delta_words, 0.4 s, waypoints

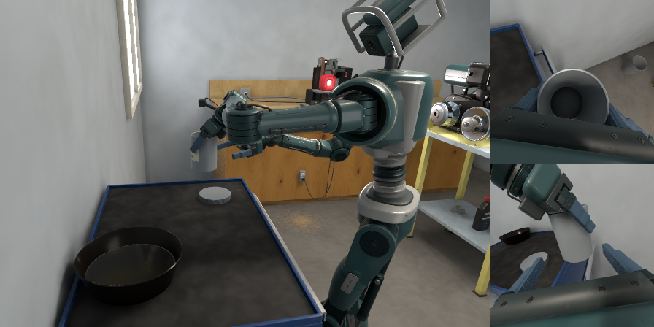R -54 392 1224, -84 12 -53, -54 -1 84, 110. L -144 360 1186, -57 79 24, 39 0 92, 89. Camera 483, 1 34 94, 100 -3 0

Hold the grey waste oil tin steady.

R left 9 down 12 near 5 tipaway 0 L right 0 close 15
